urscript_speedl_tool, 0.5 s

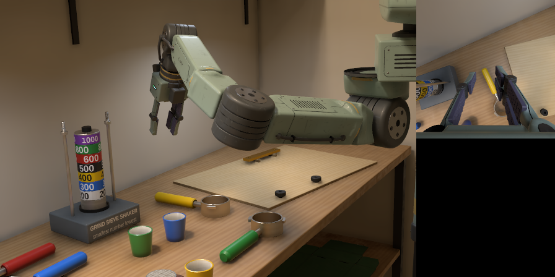R -127 299 1421, -24 89 38, 86 1 50, 39. Base. Camera 509, -1 23 97, 100 5 0

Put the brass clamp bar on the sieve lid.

speedl(in_tool([0.067, 0.233, 0.115, -0.37, 0.02, 0.72]), a=5)
rq_move(173)
set_base([0.000, 0.000, 0.000])
